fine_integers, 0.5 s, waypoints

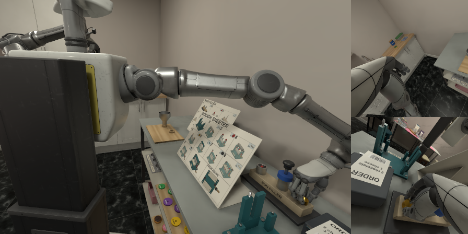R -8 -816 71, 0 0 -100, -9 100 0, 17, tips 16 34 134, 26 67 135, 7 68 135, -11 47 60. L 592 248 522, 0 0 -100, -100 0 0, 104, tips 9 10 133, 25 -112 135, 7 -113 135, -11 -113 131. Base. Camera -494 -376 491, 96 6 -29, 7 -100 4
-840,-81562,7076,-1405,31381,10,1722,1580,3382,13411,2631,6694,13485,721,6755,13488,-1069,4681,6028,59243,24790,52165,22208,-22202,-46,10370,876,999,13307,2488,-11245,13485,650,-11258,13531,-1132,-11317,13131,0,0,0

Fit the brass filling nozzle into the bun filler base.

-894,-81578,7186,-2454,31330,75,1901,1579,3275,13415,2623,6798,13490,723,6861,13490,-1068,4688,6030,59172,24799,52206,22206,-22203,-48,10370,876,999,13307,2488,-11245,13485,650,-11258,13531,-1132,-11317,13131,2,1,1
